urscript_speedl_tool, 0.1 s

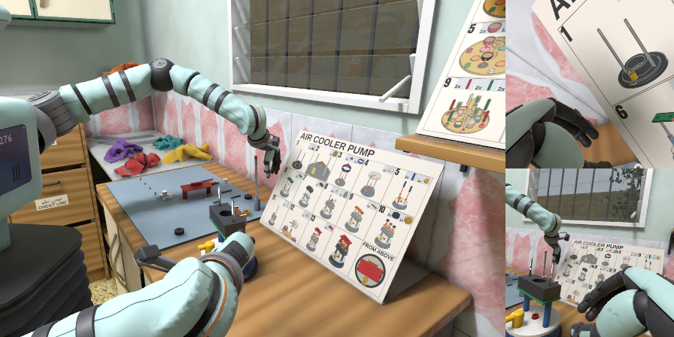R -46 300 452, -25 66 71, 70 -39 60, 12, tips 13 27 105, 18 51 106, 4 52 105. L 55 326 941, 1 100 -1, -51 0 -86, 28, tips 13 -19 104, 18 -60 105, 4 -60 105. Base. Camera 464, 0 32 95, 100 1 0

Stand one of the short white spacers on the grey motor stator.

speedl(in_tool([0.000, 0.000, 0.000, 0.00, 0.00, 0.00]), a=5) # right
rq_move(215) # right
set_thumb([0.000, 0.000, 0.000]) # right
set_index([0.000, 0.000, 0.000]) # right
set_middle([0.000, 0.000, 0.000]) # right
speedl(in_tool([-0.010, -0.006, 0.098, 0.00, 0.00, 0.00]), a=5) # left
rq_move(166) # left
set_thumb([0.000, 0.000, 0.000]) # left
set_index([0.000, 0.000, 0.000]) # left
set_middle([0.000, 0.000, 0.000]) # left
set_base([0.000, 0.000, 0.00])
